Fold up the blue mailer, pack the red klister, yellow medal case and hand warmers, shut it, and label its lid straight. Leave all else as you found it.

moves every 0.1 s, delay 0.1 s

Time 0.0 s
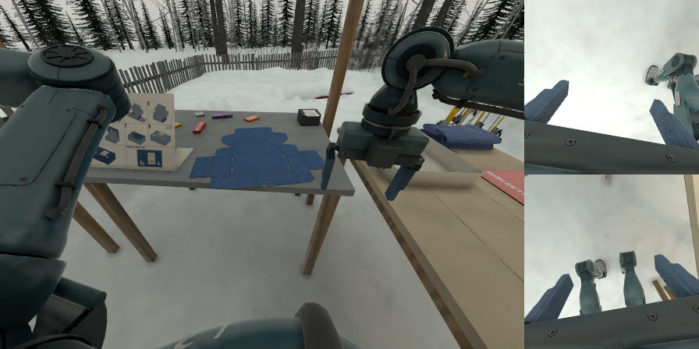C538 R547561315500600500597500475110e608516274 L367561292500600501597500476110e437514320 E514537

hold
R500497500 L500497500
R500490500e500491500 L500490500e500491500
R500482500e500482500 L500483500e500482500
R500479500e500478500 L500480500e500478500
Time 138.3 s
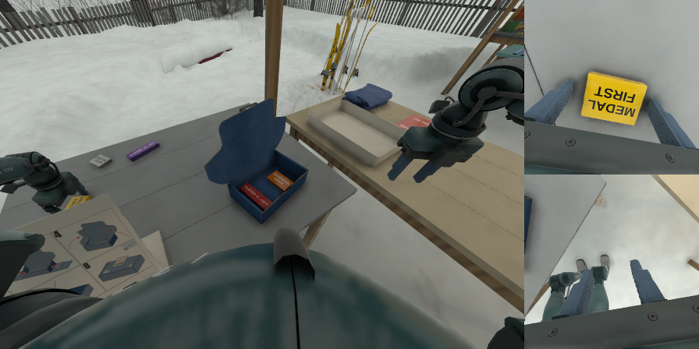C549 R587584320500600501599500488050e629528258 L330640332486599498482499598100e377551280 E507549

L500502500500500500467
hold
L500502501
hold
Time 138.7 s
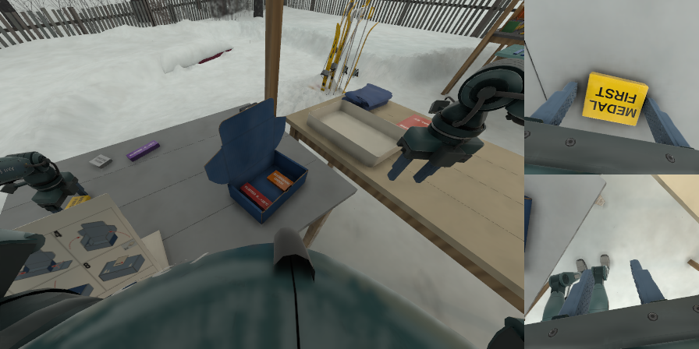C549 R587584320500600501599500487050e629528258 L330640331486599497482500598085e377551281 E507549

hold
hold
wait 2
L501485503501501500500
L504467504501503500500
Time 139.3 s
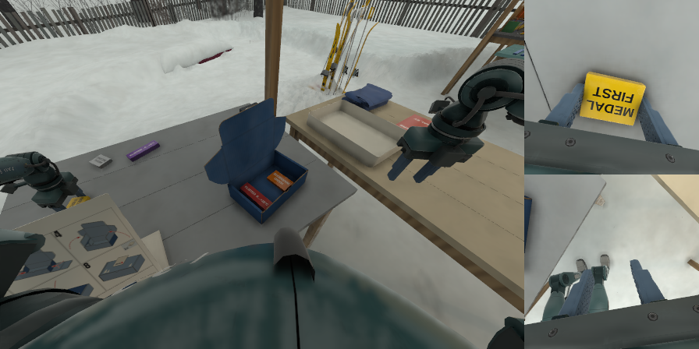C549 R587584320500600501599500487050e629528258 L330640331486599497482500598070e377551281 E507549

L514453504500508500500
L526448507499514499500
L534447509499517498500
L537448509499519498500
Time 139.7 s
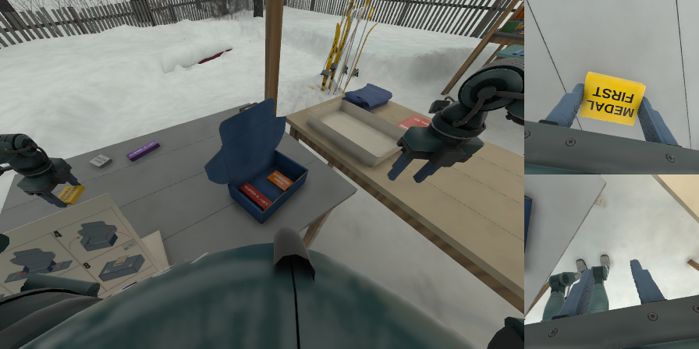C549 R587583320500600501599500487050e630528258 L336624334487599499494500600070e372542271 E507549

L539449509498520499500
L541452508498520499500
L545457506498520498500
L549461503499520498500
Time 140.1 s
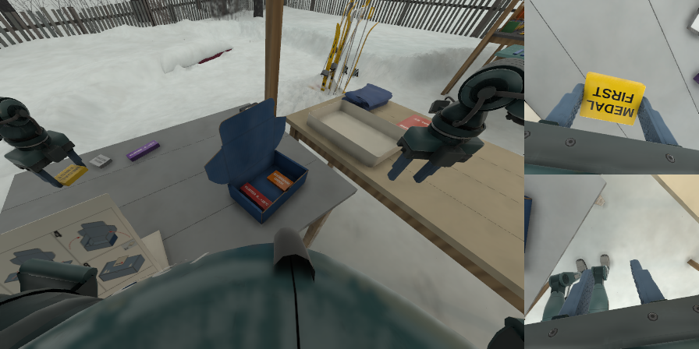C549 R587583320500600500599500487050e630528258 L353603337489599500522502598070e370538265 E507549

L553466501499520498500
L556472499499519498500
L560475498499520498500
Re499500500 L561477496499520498500e503491510
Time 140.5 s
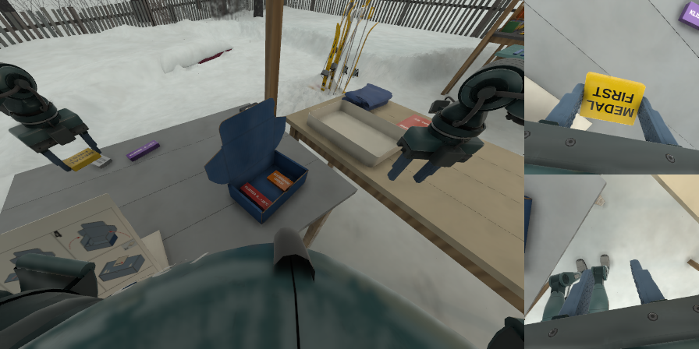C549 R587583320500600500599500487050e630528258 L375588339492600502549502587070e369537264 E507549

L562477496499520498500
L561478496499519498500
L562482494499520498500
L562484491500520498500
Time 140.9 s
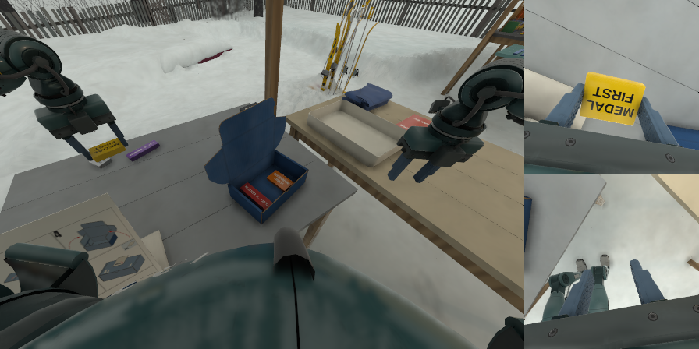C549 R587583319500600500599500487050e630527258 L401578337495600504573501569070e371533269 E507549

L563487489500520498500e511485521
L562491487500520499500
L563495484500520499500
L563499482500520498500
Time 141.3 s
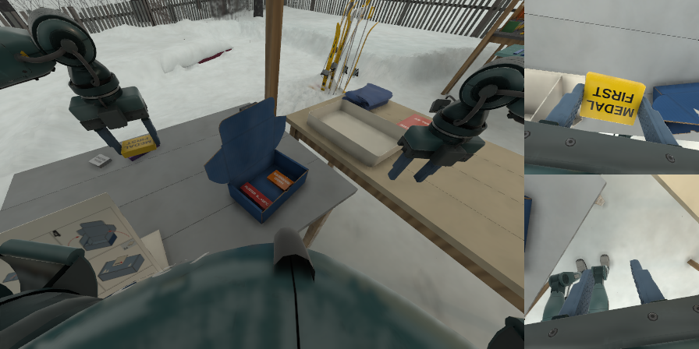C549 R587583319500600500599500487050e630527258 L427572333498600505590500544070e376527279 E507549

L562500481500520498500
L562501481501520499500e528484532
L563502481501520499500e533482533
L561503483501520499500
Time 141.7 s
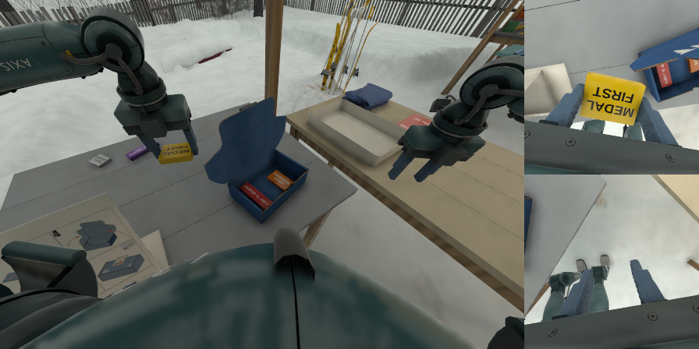C549 R587583320500600501599500487050e630527258 L453571326500600506599499516070e386521292 E507549

L558508489501520498500
L553515498501520498500
L549523508501520499500
L544529516501520499500e539510525
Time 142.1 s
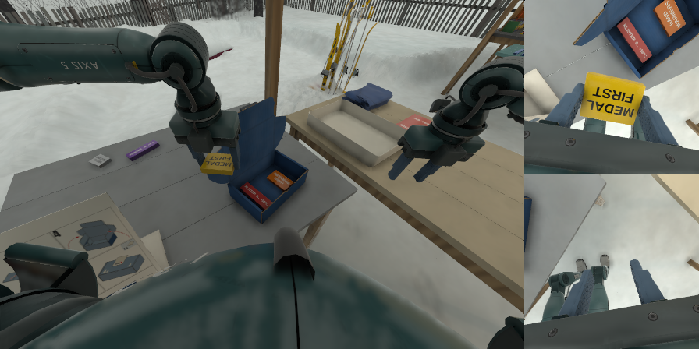C549 R587583320500600501599500487050e630527258 L478575322503600508599498487070e403518306 E507549

L539537525502520499500e535515521
L535542531503520499500
L534545534503520499500
L534546536503520499500
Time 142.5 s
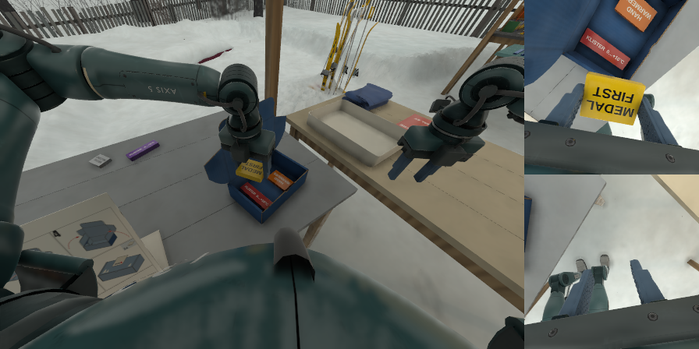C549 R587583319500600501599500488050e630527258 L494589331506599509591498459070e418524316 E507549

L532546536503520499500
L529543533503518500500
L519527522502511500500
L506510510501504500500
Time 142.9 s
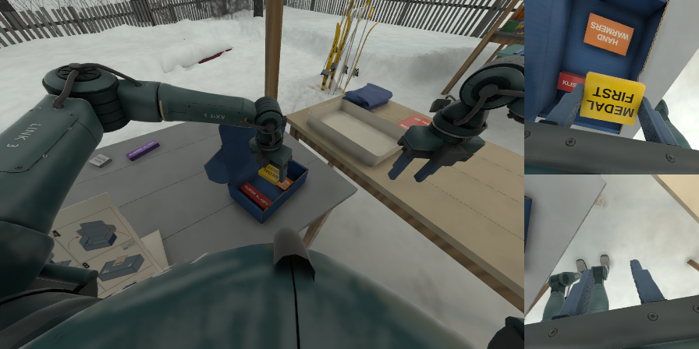C549 R587583319500600501599500487050e630527258 L508608345509599509575499434070e434536321 E507549

L499501503
hold
hold
hold
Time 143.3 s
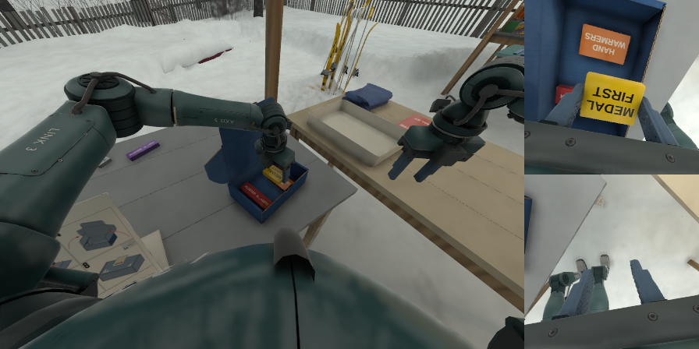C549 R587583320500600501599500488050e630527258 L510611347509599510573500432070e436538321 E507549

hold
L499499501
hold
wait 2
L496516504502501501500
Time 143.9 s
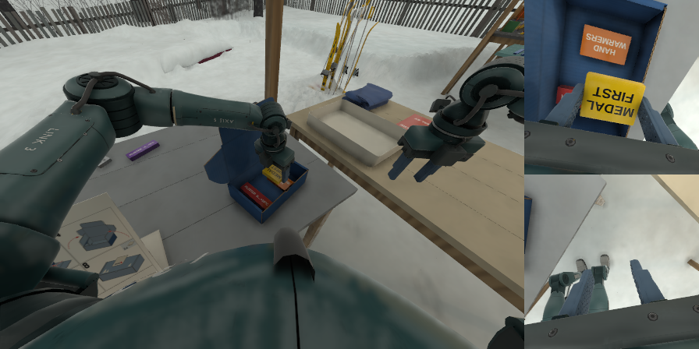C549 R587583319500600501599500487050e630527258 L509611347510599510573500432070e435538321 E507549

L492531508503501502500
L492540509503501503500
L494538507
L497538504
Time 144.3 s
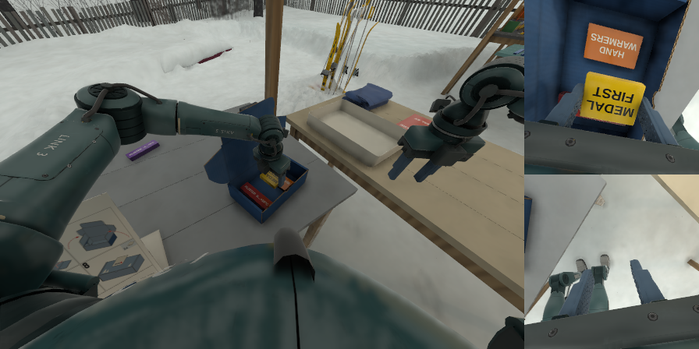C549 R587583319500600500599500487050e630527258 L507621350507599513572504431070e436543321 E507549

L498535502
L499530501
L500522500
L500512500
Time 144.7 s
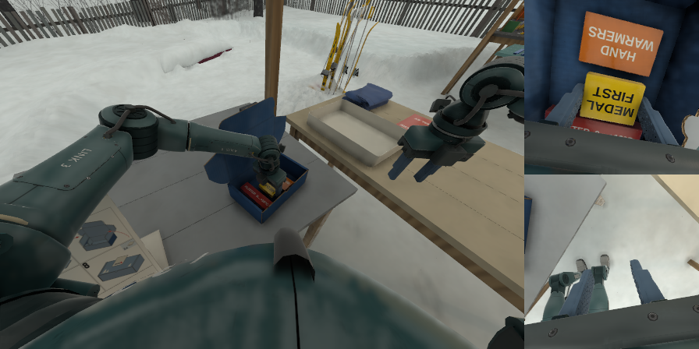C549 R587583319500600501599500487050e630527258 L505636351506599513572505431070e439551320 E507549

hold
hold
hold
hold
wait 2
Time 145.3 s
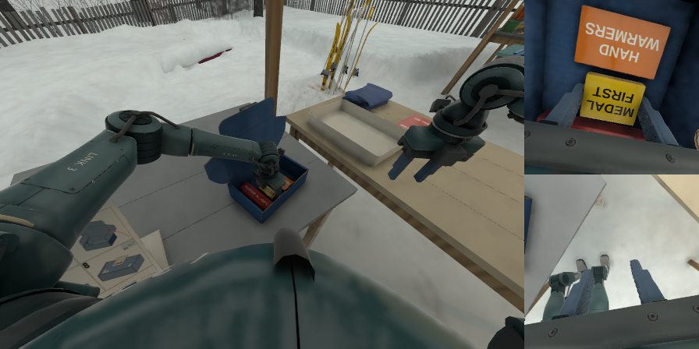C549 R587583320500600501599500487050e630527258 L505639351506599513572505431070e439553320 E507549

L500499499
hold
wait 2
L501500501500500500509
hold
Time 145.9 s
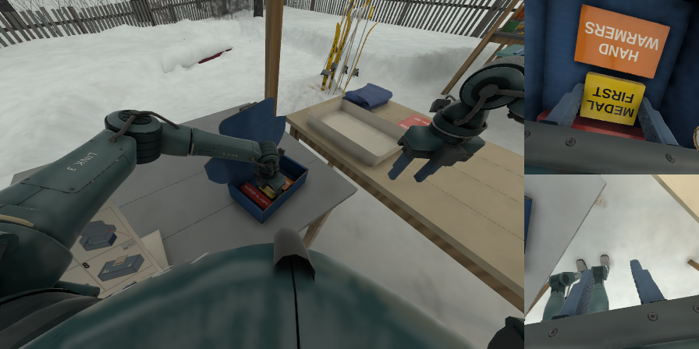C549 R587583320500600501599500487050e630527258 L505639351506599513572505431070e439553320 E507549

hold
hold
L499490499
L499473499
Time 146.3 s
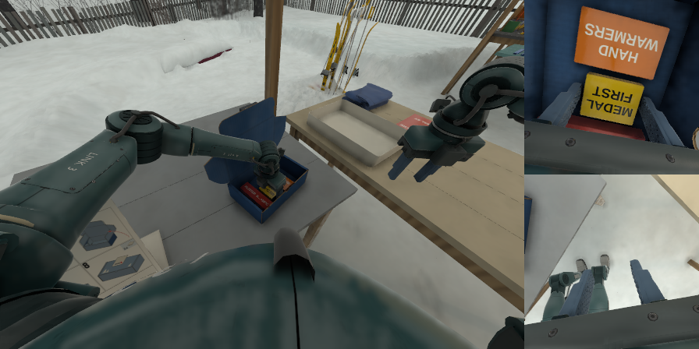C549 R587583320500600501599500487050e630527258 L506639351506599513572505431079e440553320 E507549

L502459498
L506456494
L509455491500499500471e500472502
L511453488500498500500
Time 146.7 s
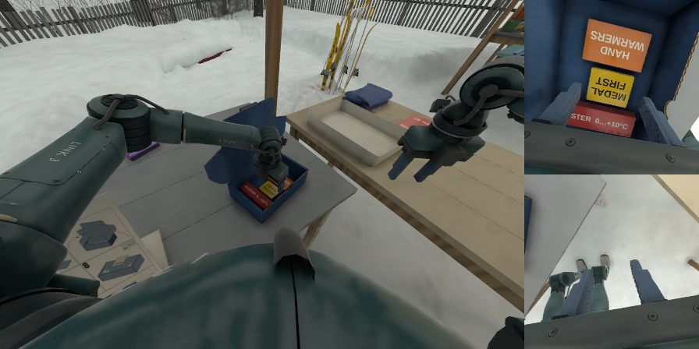C549 R587583320500600501599500487050e630527258 L507624350507599514572505431079e437545321 E507549

L507449491499495498500
L498444499497490496500
L489441506496486495500
L485439509495484494500
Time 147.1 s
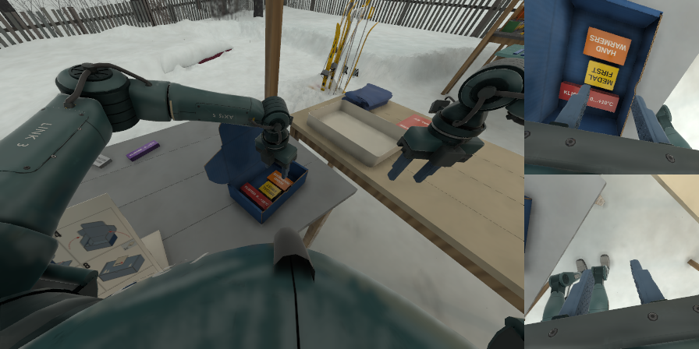C549 R587583320500600501599500488050e629527258 L509603347509599513578502437052e435534321 E507549

L485439510496484494500
L485438511496484494500
L485441511495483494500e486476491
L485445510494483493500e488478491
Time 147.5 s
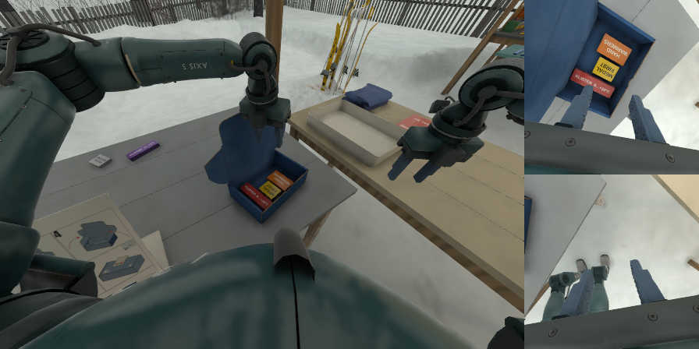C549 R587583320500600501599500488050e630527258 L503577351515598510590491457050e426523318 E507549

L485454510494482493500
L484463511492479494500
R497497506498506502500 L484475511490477494500
R493491516494518507500 L484485511489476493500
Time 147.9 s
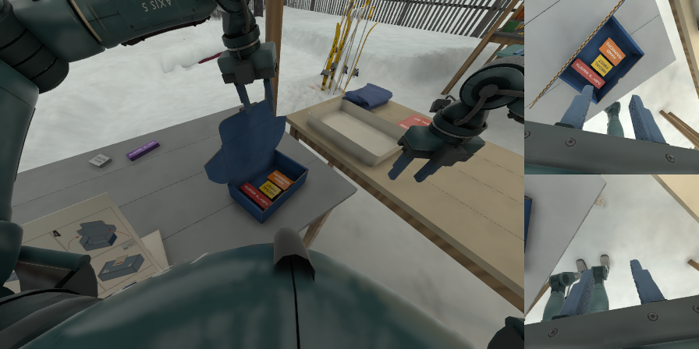C549 R587583320500600501599500487050e630527258 L496556355523597506596478485050e422516314 E507549

R490487524491526511500 L483493511488475492500
R489486526490529512500 L483498511487474492500
R489486526490529511500e487494522 L484499512486473492500
R489485527491529511500e487494520 L484499512486473492500
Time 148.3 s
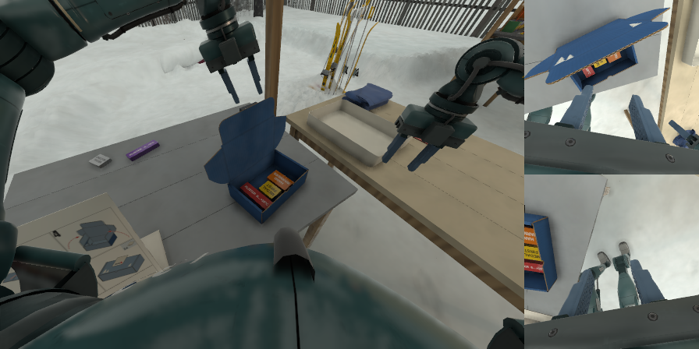C549 R583578328485599491589509455050e625526266 L489551359533594499591468525050e417517313 E507549

R488484528491529511500e487496519 L483500512486473492500
R488485528491529511500e487499519 L483501512486474493500
R488484529491529512500e488500516 L482503513485474493500
R489485528491528512500e488500516 L480506514484474494500
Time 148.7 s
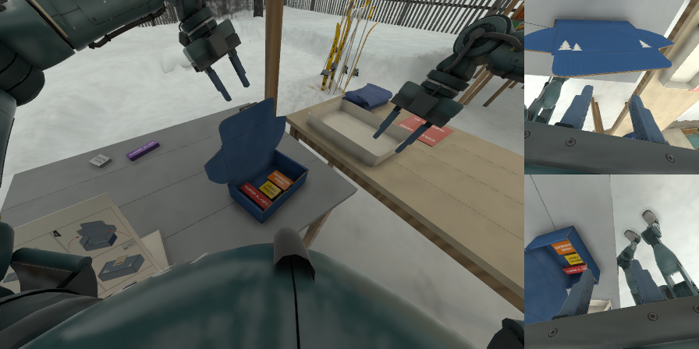C549 R578571340465593488559513421050e620524275 L482551365545589495569468565050e412520312 E507549

R489484529491529512500 L477510515483474494500
R489484530491529511500 L476513516482476494500
R490484530490529511500 L475516517481477494500
R490484531490529512500 L474516518480476494500
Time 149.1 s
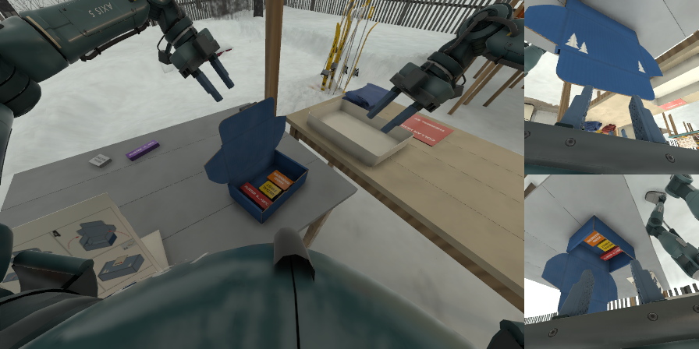C549 R574565352446584495520507402050e615524281 L473555371556583492537483591050e408524311 E507549

R492488524493523509500 L479513514484481496500
R496494511497511504500 L490506506
L499501501499498500500
L501500500500500500500
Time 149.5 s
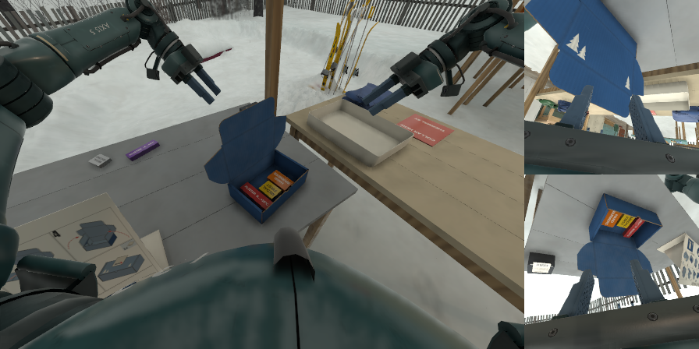C549 R571560362436577505488497401050e611525284 L464560376563577490512503599050e408528311 E507549

hold
hold
B500499501
B500497503
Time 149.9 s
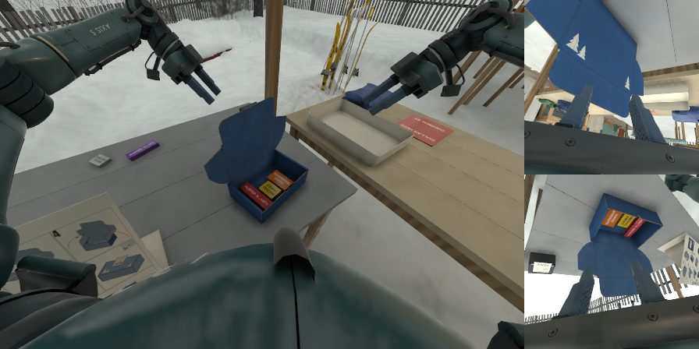C549 R571560362436577505488497401050e611525284 L464560376563577490512503599050e408528311 E507549

B501494507
B501491511
B501488516
B502485519
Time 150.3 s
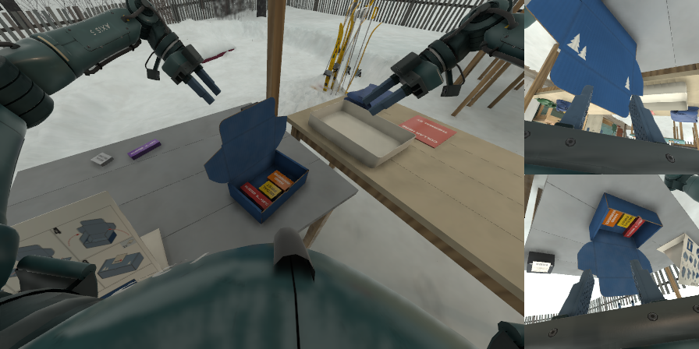C549 R571560362436577505488497401050e611525284 L465560376563577490512503599050e408528311 E507549

B502482522
B502479526
B503476530
B504474532
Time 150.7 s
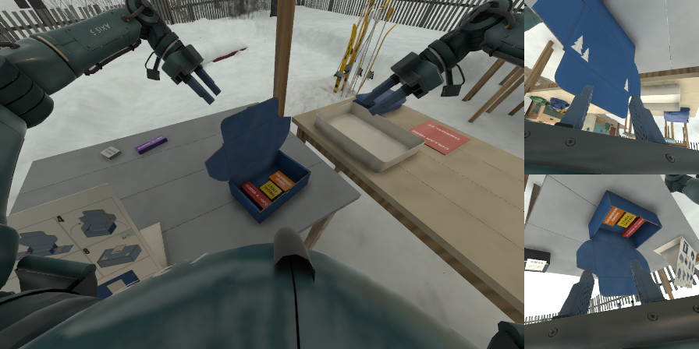C549 R571560362436577505488497401050e611525284 L465560376563577490512503599050e408528311 E507549

B504471535
B504469538
B504467541
B504466543
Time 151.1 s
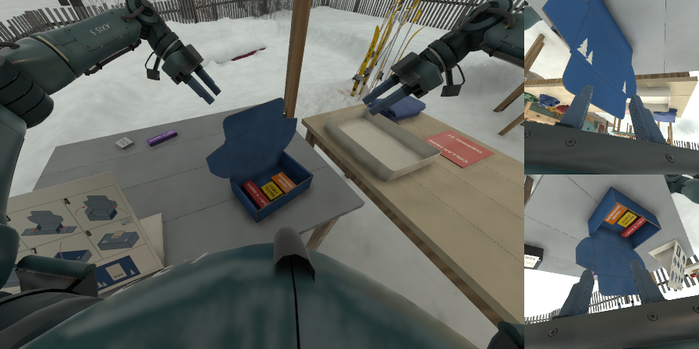C549 R571560362436577505488497401050e611525284 L465560376563577490512503599050e408528311 E507549

B505465544
B505464546
B505462547
B505461548
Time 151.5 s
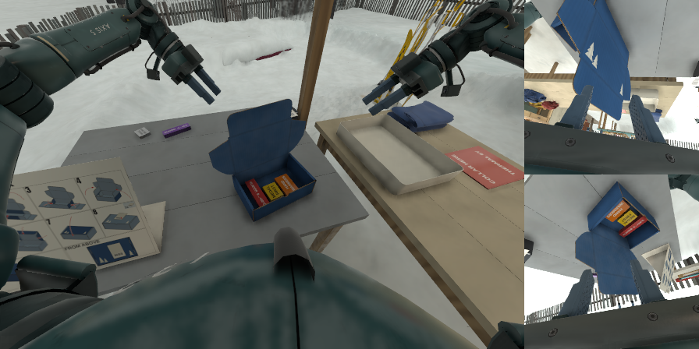C549 R571560362436577505488497401050e611525285 L465560376563577490512503599050e408528311 E507549

B506460549
B506460550
B506460550
B506460550
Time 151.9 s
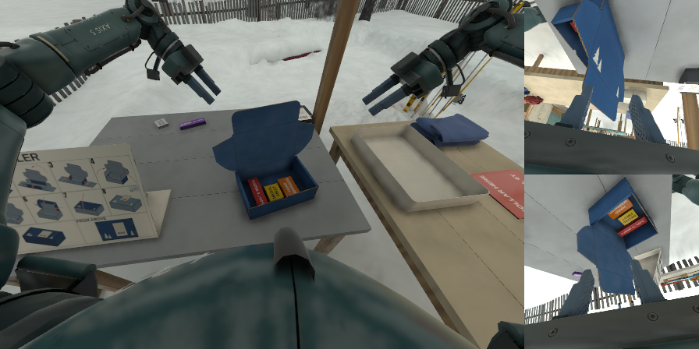C549 R571560362436577505488497401050e611525285 L464560376563577490512503599050e408528311 E507549

B505461549
B505461549
B505462548
B505463545
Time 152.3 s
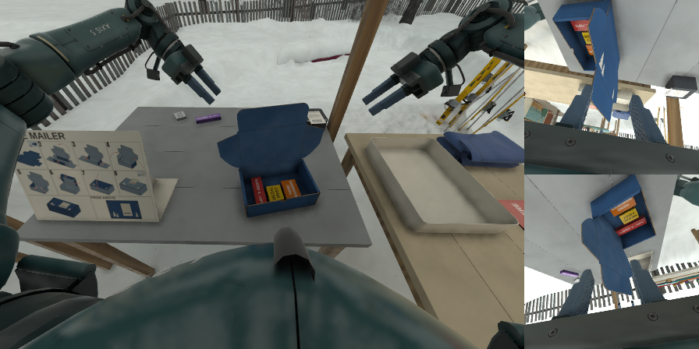C549 R571560362436577505488497401050e611525285 L465560376563577490512503599050e408528311 E507549

B505465544
B505466542
B505468540
B504470538
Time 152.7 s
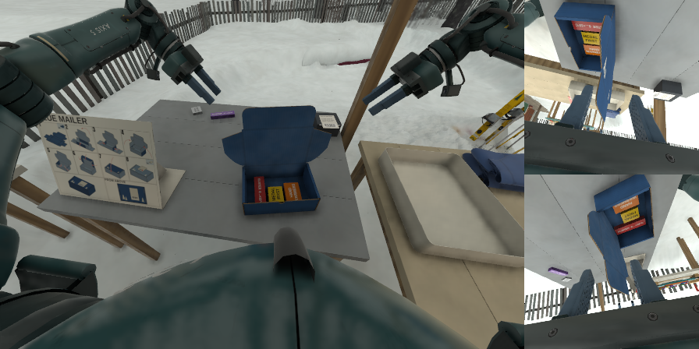C549 R571560362436577505488497401050e611525285 L464560376563577490512503599050e408528311 E507549

B503472535
B503474531
B503477528
B502480526
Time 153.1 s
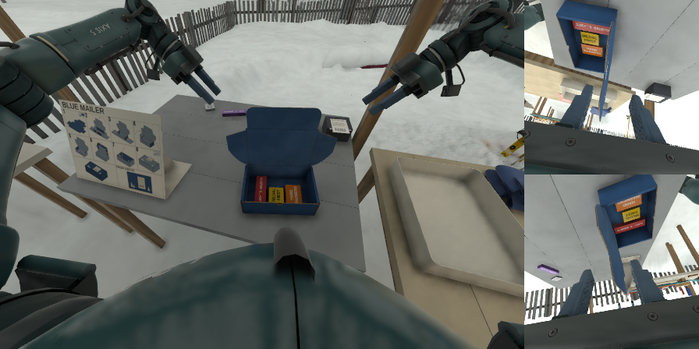C549 R571560362436577505488497401050e611525285 L464560376563577490512503599050e408528311 E507549

B502483522
B502486518
B501488514
B501491510
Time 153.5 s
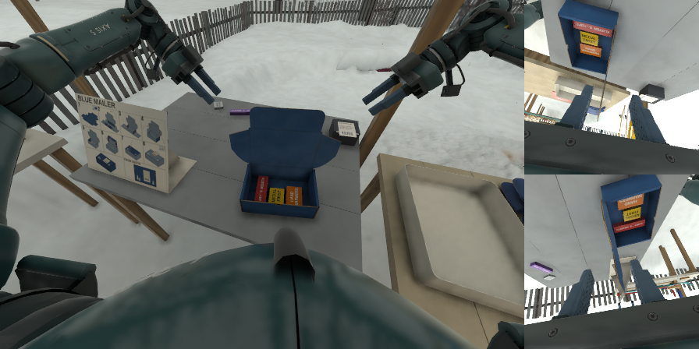C549 R571560362436577505488497401050e611525285 L464560376563577490512503599050e408528312 E507549

L500500499 B500495506
hold
hold
hold
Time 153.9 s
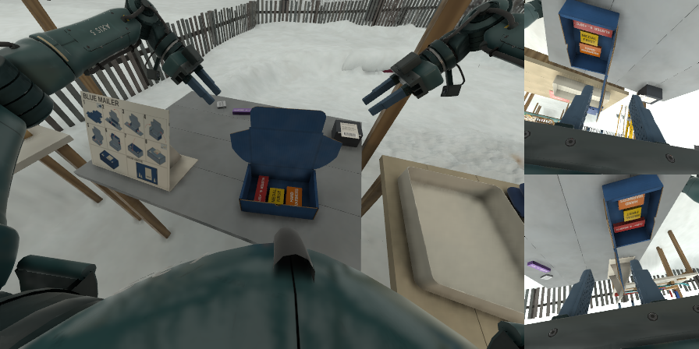C549 R571560362436577505488497401050e611525284 L465560376563577490512503599050e407528311 E507549

hold
hold
R500504500e500504500 L500504500e500504500
R500511500e500511500 L500511500e500511500
R500519500e500519500 L500519500e500519500
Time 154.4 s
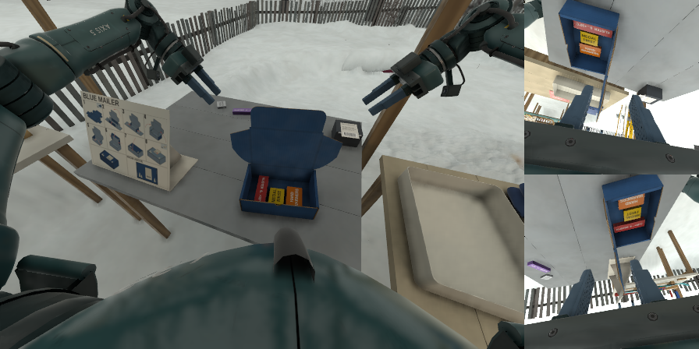C549 R571560362436577505488497401050e611525285 L465560376563577490512503599050e408528311 E507549

R500525500e500523500 L500525500e499523500
R500528500e501525500 L500528500e499525500
R500524500e501523500 L500524500e500523500
R500522500e500521500 L500522500e500521500
